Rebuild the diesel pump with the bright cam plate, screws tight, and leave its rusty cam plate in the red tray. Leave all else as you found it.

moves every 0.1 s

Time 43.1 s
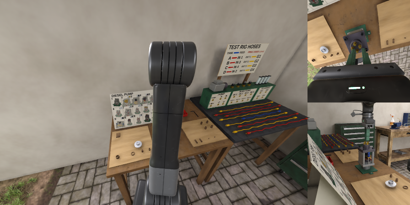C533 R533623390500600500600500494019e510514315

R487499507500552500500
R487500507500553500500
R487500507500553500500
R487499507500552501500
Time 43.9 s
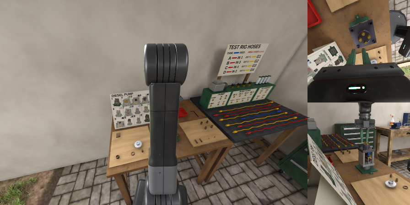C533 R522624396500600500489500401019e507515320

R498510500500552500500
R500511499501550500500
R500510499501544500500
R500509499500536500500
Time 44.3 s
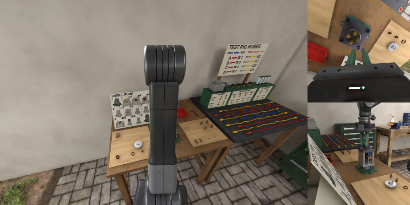C533 R522629396500600500425500434019e507516323

R500510500500524500500
R500512499500513500500
R500511499501506500500
R500509499
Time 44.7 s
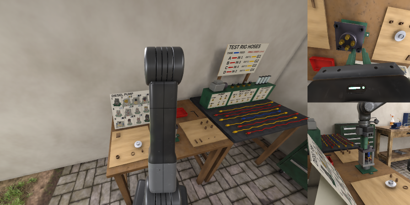C533 R522634396500600500411500455019e507517326

hold
R500501499
hold
hold
R500499499500500500481
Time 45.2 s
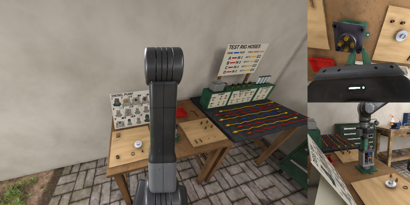C533 R522636396500600500410501455019e507518326

hold
hold
hold
R499499499500496500500
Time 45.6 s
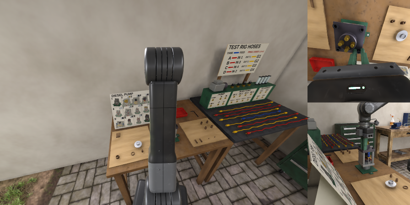C534 R521641394500600500411501454012e506523323

R500499499500477500500
R500499499500456500500
R499499499500447500500
R499499499500446500500
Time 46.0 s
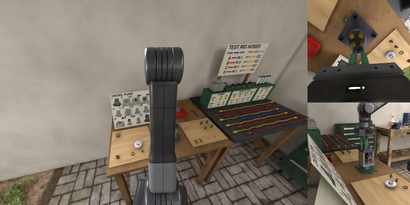C534 R521641394500600501449501414012e507523323

R499499499499447500500
R499499499499447500500
R499499499500446500500
R499499499500446500500
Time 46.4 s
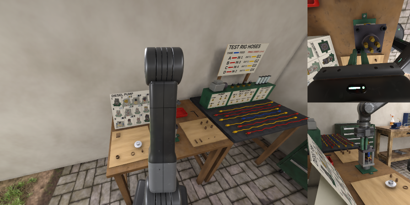C534 R521641394500600500538500408012e506523323

R499499499500446500500
R499499499500446500500
R499499499500446500500
R499499499499446500500
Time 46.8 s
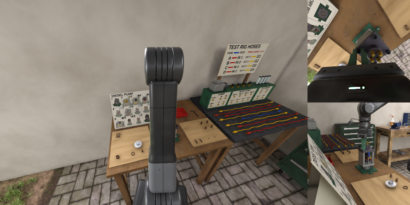C534 R521641394500600500594500466012e506523323

R499499499499447500500
R499499499500447500500
R499499499500446500500
R499499499500446500500
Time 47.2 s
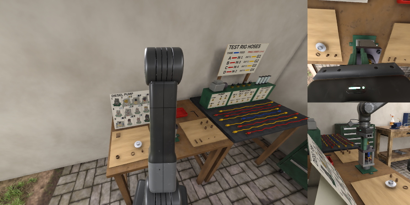C534 R521641394500600500589500546012e506524323

R499499499500446500500
R499499499500446500500
R499499499500446500500
R499499499500446500500
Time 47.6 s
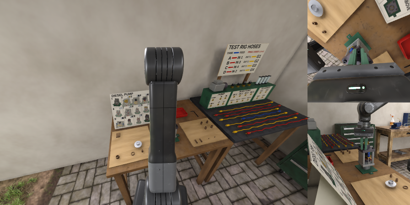C534 R521641394500600500525500597012e506523323

R499499499500446500500
R499499499500446500500
R499499499499447500500
R499499499499447500500
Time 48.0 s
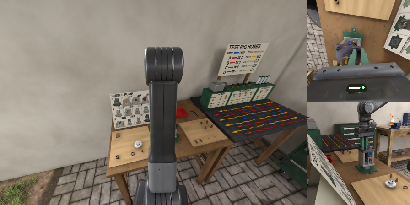C534 R521641394501600500446501584012e506523323

R499499499500446500500
R500499499500450501514
R499499499500469501507
hold
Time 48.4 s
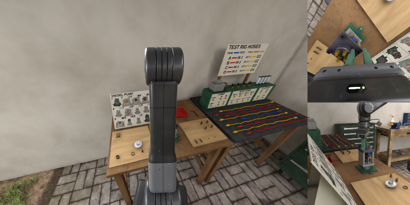C533 R522635396500600500409500542024e507518326

hold
R501500499500500500500
hold
R500499499500504500500
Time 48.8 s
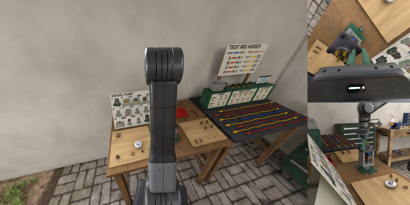C533 R522635396500600500409500541019e507518327

R500499499500523500500
R500499499501543500500
R500500499501552500500
R500500499500554500500
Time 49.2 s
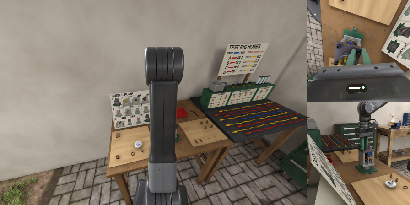C533 R522635396500600500453500588019e507518326

R500499499499554500500
R500499499500554500500
R500500499500554500500
R500499499500554500500
